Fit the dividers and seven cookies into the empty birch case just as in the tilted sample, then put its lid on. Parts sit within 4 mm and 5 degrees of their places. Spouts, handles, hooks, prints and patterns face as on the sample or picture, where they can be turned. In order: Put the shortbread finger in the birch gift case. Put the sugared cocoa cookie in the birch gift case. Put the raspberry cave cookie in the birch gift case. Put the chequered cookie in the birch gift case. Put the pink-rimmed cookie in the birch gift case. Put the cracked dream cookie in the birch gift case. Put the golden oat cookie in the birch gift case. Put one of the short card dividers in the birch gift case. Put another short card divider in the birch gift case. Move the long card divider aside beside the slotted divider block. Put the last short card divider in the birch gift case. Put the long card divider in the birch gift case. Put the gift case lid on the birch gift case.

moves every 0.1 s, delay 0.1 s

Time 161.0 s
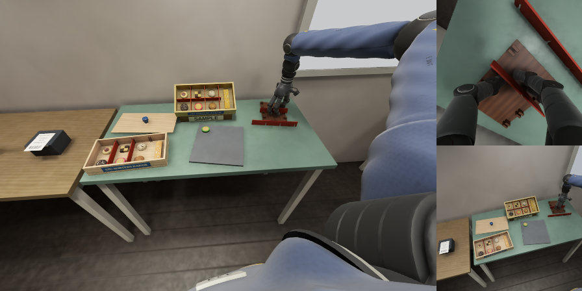C546 R589654463500600500418500443030t500481677i515517678m485550678e628535367

hold
hold
Rt500513497i500489497
Rt500519493i500482492
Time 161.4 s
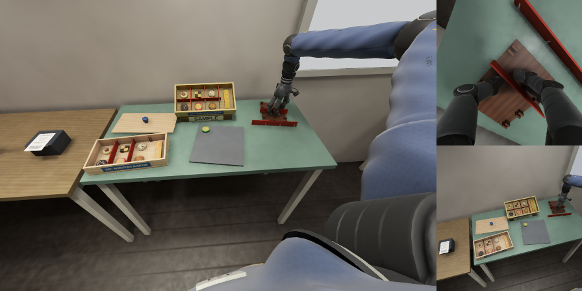C546 R589654463500600500418500443028t500483676i515516678m485551678e628535367

hold
Rt500511495i500487493m500500501
Rt500515493i500483491
Rt500517492
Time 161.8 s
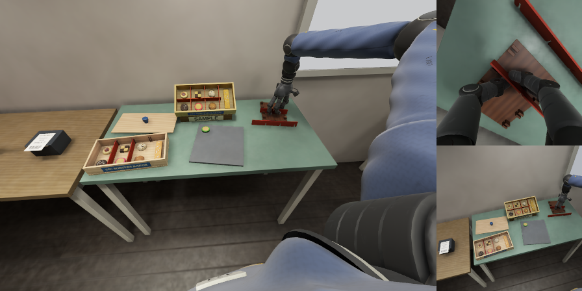C546 R589654463500600500418500443013t500494673i515508674m485551678e628535366

hold
Rt500515492m500499500
hold
Rm500498499
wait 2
R499497499501501497500m500500501
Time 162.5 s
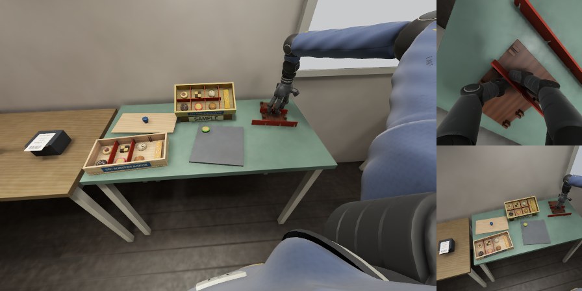C546 R589654463500600500418500443011t500495673i515508674m485550678e628535366

R498495499501500494500m500501500
R497494499502500491500m500501501
R496493499502500489500m500502501
R497494498502500490500
